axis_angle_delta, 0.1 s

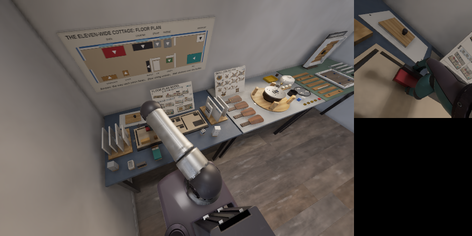R 677 132 29, -3 1 -100, 100 1 -3, 39, tips 16 19 124, 23 73 125, 7 73 125, -10 43 56, -22 42 51. Base. Camera 15 128 942, 58 -23 -78, -36 -93 0

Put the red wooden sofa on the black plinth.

position: 0.0 0.0 -0.3; rotation: -0.63 -0.77 -0.01 0.7; gripper: 2.4; thumb: 0.3 3.6 -1.2; index: -0.2 -1.8 -0.5; middle: -0.1 -1.8 -0.6; ring: 0.0 -0.1 0.0; little: 0.0 0.0 0.0
base: 0.0 0.0 0.0
